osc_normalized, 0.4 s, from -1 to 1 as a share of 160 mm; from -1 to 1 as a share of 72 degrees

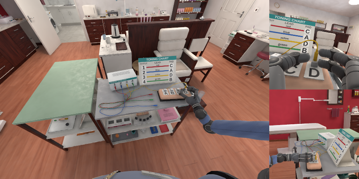R 778 -484 102, 100 5 3, 5 -99 10, 19, tips 0 -22 159, 15 20 160, -15 20 160. Base. Camera 137 -11 751, 70 -1 -71, -2 -100 -1

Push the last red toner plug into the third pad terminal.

[-0.176, 0.290, 0.072, -0.087, 0.185, 0.139, 0.76, 0.000, 0.000, 0.000, 0.000, 0.000, 0.000, 0.000, 0.000, 0.000, 0.000, 0.000, 0.000]
